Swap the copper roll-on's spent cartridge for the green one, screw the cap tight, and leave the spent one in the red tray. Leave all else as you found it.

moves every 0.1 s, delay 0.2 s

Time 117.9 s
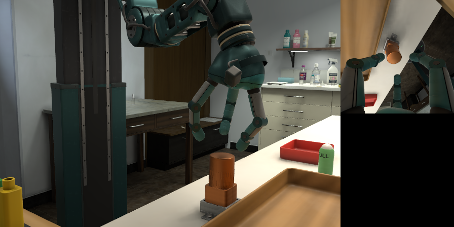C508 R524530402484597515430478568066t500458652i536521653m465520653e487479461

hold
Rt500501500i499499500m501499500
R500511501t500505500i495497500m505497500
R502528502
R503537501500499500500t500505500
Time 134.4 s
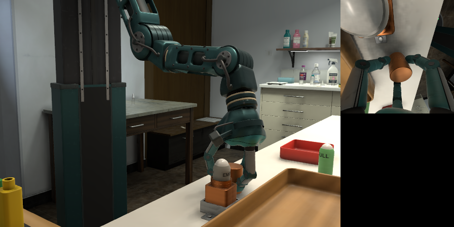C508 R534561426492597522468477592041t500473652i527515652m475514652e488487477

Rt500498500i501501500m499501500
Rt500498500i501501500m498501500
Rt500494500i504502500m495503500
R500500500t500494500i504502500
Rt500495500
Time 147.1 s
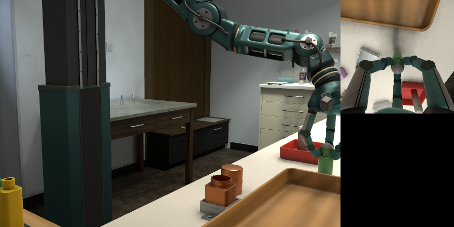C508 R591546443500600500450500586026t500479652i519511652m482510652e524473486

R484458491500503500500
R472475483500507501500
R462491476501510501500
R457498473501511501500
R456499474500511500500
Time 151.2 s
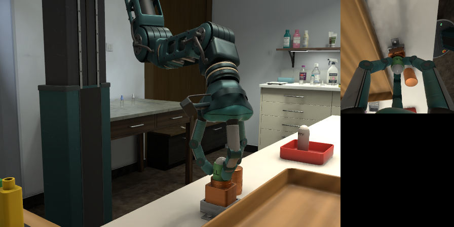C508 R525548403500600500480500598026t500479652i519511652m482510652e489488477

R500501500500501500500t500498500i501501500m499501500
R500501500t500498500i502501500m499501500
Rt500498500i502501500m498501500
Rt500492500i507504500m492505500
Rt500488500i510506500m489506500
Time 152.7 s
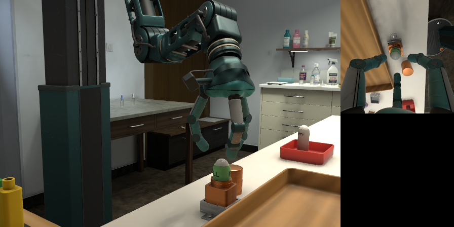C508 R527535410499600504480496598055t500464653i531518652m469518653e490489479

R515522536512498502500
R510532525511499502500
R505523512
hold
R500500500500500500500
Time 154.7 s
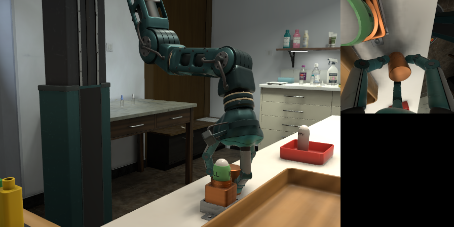C508 R534560427495597522478478595040t500472652i526515652m476514652e493489482

R500476500i479488490
R500458500t500517493
R500450498
R497451494
R493458481
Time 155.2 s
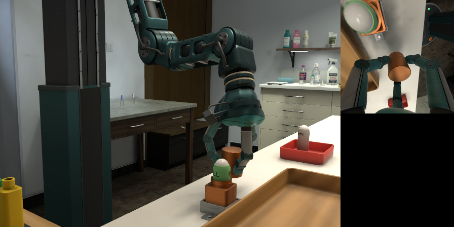C508 R534542426495598521478478595040t500472652i525515652m476514652e492489483

R489469468
R485483458
R483496455
R486507463
R490515474
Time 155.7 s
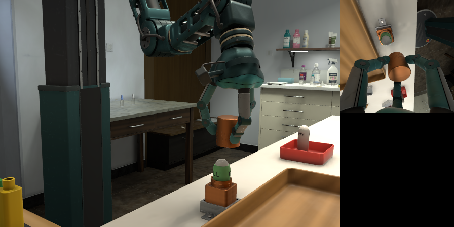C508 R528532409495597522478477595040t500472652i525515652m476514652e494482469

R495522488
R499523498
R501515501
hold
hold
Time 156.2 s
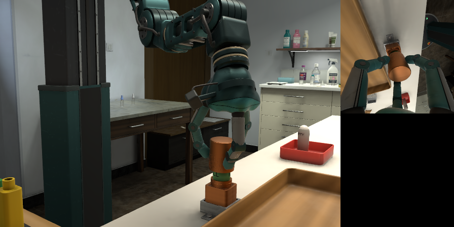C508 R525541402495597522478477595040t500472652i525515652m476514652e494479465

R500501500
R500505501497501500500
R500509502495503499500
R501508502496506499500
R500505500498510500500
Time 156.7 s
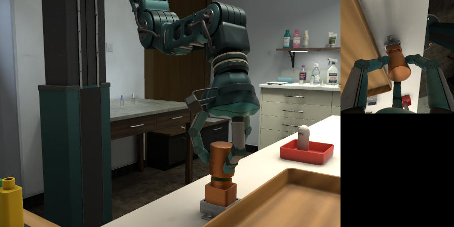C508 R525543402496598518480481596040t500472652i525515652m476514652e493481467

R500504500500513500500
R500503500500516500500
R499503500500518500500
R500503500500522500500
R500503500500535500500
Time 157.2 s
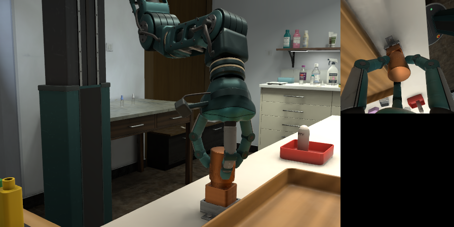C508 R525545402502598517509482598040t500472652i525515651m476514652e494481467

R500501500501548500500
R499501500501555500500
R499501500501556499500
R499501501501555499500
R499501501501555499500
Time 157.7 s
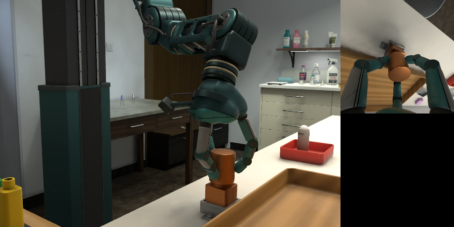C508 R525546402515598511578481560040t500472652i525515651m476514652e497476463

R500501501501556498500
R500501501501556498500
R501501501500555498500
R502501502500556498500
R502501501500556498500
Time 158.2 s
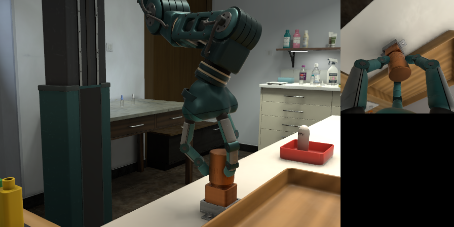C508 R524546403519598491591479465040t500472652i525515651m476514652e499472458

R502501500500556498500
R503501500500556498500
R503501499500555499500
R503501499500555499500
R503501498499556498500
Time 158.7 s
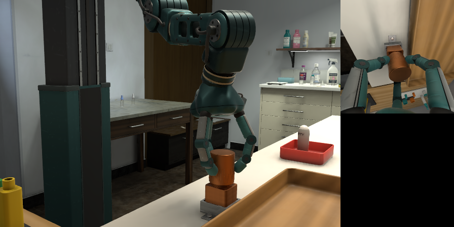C508 R524546403502597478515478404040t500472652i525515652m476514652e497471456

R503501498499556498500
R503501498499556499500
R502501498499556499500
R502501497499555499500
R501501497499555500500
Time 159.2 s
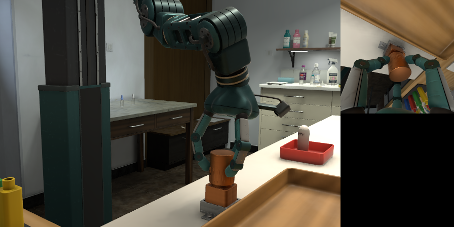C508 R525546403481597488418477447040t500472652i525515652m476514652e495474459

R500501497499555500500t500517493i480487491
R500501498499555500500
R499501498499555500500
R499501498499555500500
R499501499499551500500i480487490
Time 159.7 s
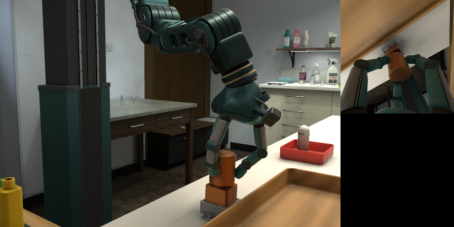C508 R525546402479597508409478534040t500472652i525515652m476514652e493478463

R499501499500533500500
hold
Ri480487490
Ri480487490
R500501500500500501500t500513495i485490493m516491493
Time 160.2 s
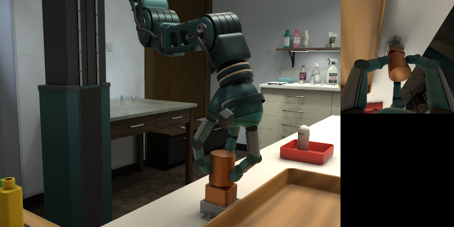C508 R525546402486598517436478574040t500472652i525515652m476514652e493479464

Rt500504498i495496498m506497498
R500501500500501500500t500499500i501500500m499500500
Rt500499500
R500500500500498500500t500498500i501501500m499501500
R500500501500478501500t500498500i502501500m499501500
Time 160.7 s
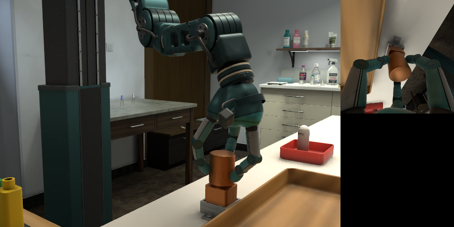C508 R525546402486598517437478574044t500470652i527516652m474515652e493479464

R501500501500457501500t500496500i503502500m497501500
R501500501501447500500t500498500i502501500
R500499501501444500500
R500499502500444500500t500499500m498501500
R500499502500445499500
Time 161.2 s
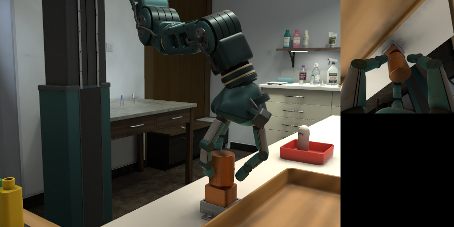C508 R525546402477597503403477512050t500467652i530517652m472516652e493477462

R500500501501445499500
R499500500500445500500t500499500
R499499501500445500500
R499499501500445500500
R499500501501445501500
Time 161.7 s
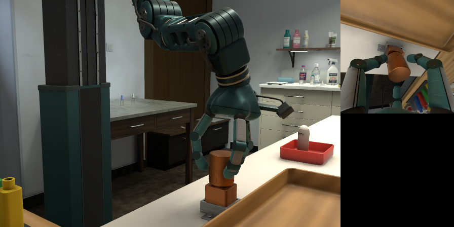C508 R525546403487597481441477423052t500465652i530517652m470517652e495474459

R499500500500444501500
R499500500500445500500
R499500500500445500500
R499499499500445501500
R499499499500445501500
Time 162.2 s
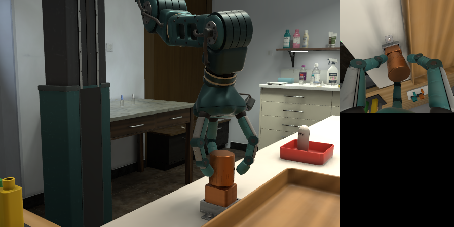C508 R525546403511597480546477414052t500465652i530517652m470517652e497471457

R500500499500445500500
R500501500500445500500
R500500499500445501500
R500500499500445501500
R501500499500444500500
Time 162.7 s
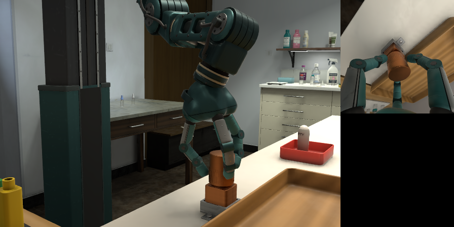C508 R525546402523597497596477486052t500465652i530517652m470517652e498472459

R501500499500445500500
R501500499499445500500
R501500500499445500500
R501500500499445500500
R501500500500445500500t500502500i498499500m502499500
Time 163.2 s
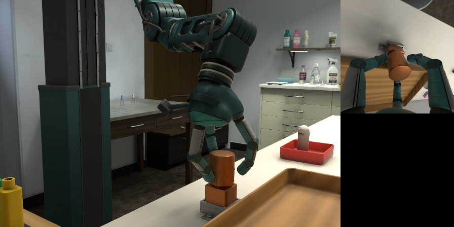C508 R525546402514597518560477577052t500465652i530517652m470517652e496477463

R501500500500445500500t500504500i496498500m504497500
R501500500500448500500
R500500500499468500500t500504500i496498500m504497500
Rt500499500i501501500m504497500
R499500500500500499500t500499500i499500500m501500500
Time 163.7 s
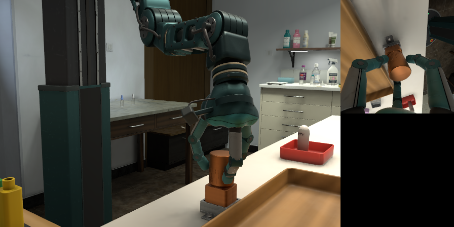C508 R525546402494597522478478595045t500469652i527516652m474515653e494479465

R499500500501506499500t500506498i491495497m509495496
R499501500501524500500t500514496i482490493m516491492
R498501500500544500500t500518494i478487490m522487489
R498500500500554500500i479488490
R499500501500555501500
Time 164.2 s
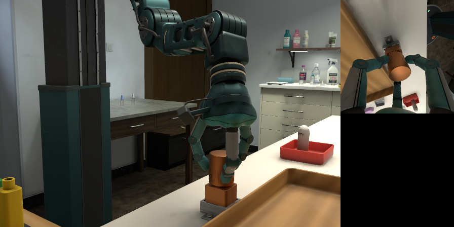C508 R525546402505597522520477595040t500471652i525514652m476514652e494479464

R500500501500555501500
R500500501500555500500
R500500501500555500500
R500500502501555500500
R501500502501555500500
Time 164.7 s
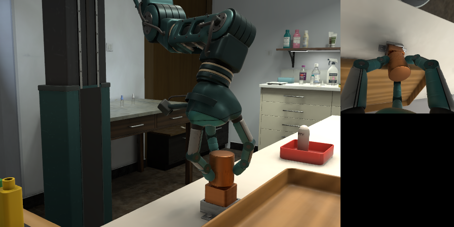C508 R524546402521598507593478531040t500471652i525514652m476514652e497475462

R501500501500555499500
R501500501500555499500
R502500501500555499500
R502500501500555499500
R502500500500555499500
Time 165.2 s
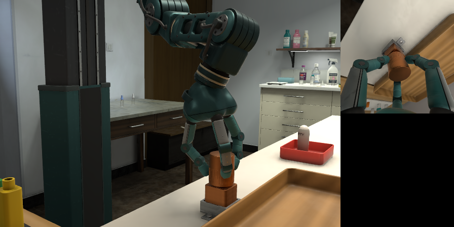C508 R524547403518597487580478444040t500471652i525514652m476514652e498471458

R503500499500555499500
R503500499500555499500
R502500499500555499500
R502500499500555499500
R502500498499555499500
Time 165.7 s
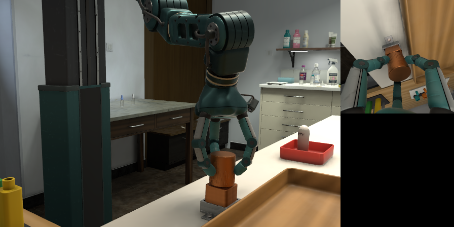C508 R525547403498597478493478403040t500471652i525514652m476514652e497471456

R501500498499555499500
R501500498499554500500
R501500498500555500500
R500500498499555500500
R499501498499555500500
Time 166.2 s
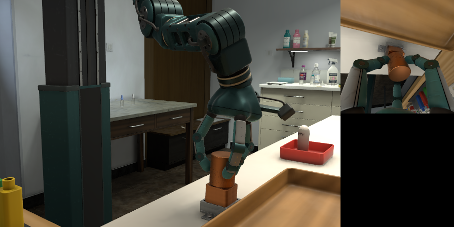C508 R525547403478597493409477465040t500471652i525514652m476514652e494474459

R499500499499555500500
R499500499499555500500
R499500499499555500500
R499500499499551500500
R500500499499532500500
